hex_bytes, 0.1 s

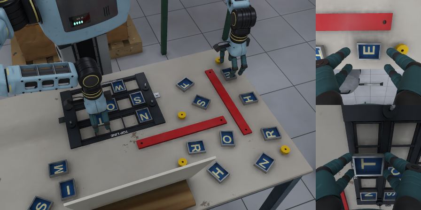R -196 844 616, 0 100 0, -32 0 95, 55, tips 19 -35 131, 19 36 131, -19 36 131, -19 -35 131. L 282 847 875, 0 100 0, -31 0 95, 66, tips 19 41 131, 19 -41 131, -19 -41 131, -19 41 131. Base. Camera 900, 0 78 63, 100 0 0

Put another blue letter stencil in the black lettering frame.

8007FC83D800800800A4D800800800800800800800800800800800800804804839800800800687800800800800800800800800800800800800800800800
